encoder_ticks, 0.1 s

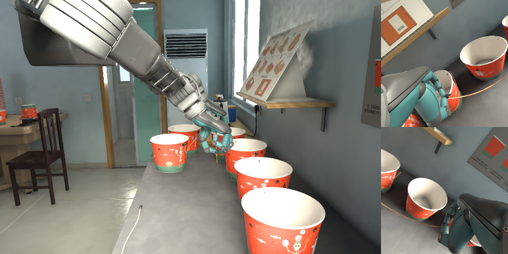R joints 69 49 -107 121 20 -69 94, 446 -140 209, 1 0 -100, 100 1 1, 0, tips 19 38 105, 19 55 107, 7 45 63, -10 43 56. L joints 21 43 -55 121 9 -76 63, 445 143 207, 0 0 -100, -100 0 0, 0, tips 18 -38 105, 19 -55 107, 7 -45 62, -10 -43 56. Torso joints 555. Base. Camera 439 -857 453, -9 97 -21, 100 9 -2
2831,2601,832,3426,2271,1268,3118,0,19,38,105,19,55,107,7,45,63,-10,43,56,2288,2541,1421,3424,2148,1181,2763,0,18,-38,105,19,-55,107,7,-45,62,-10,-43,56,555,0,0,2048

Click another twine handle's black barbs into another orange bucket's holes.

2831,2601,832,3426,2271,1268,3118,0,21,54,98,24,37,90,7,45,63,-10,43,56,2288,2542,1421,3424,2149,1181,2763,0,20,-56,94,23,-37,93,7,-45,63,-10,-43,56,555,0,0,2048
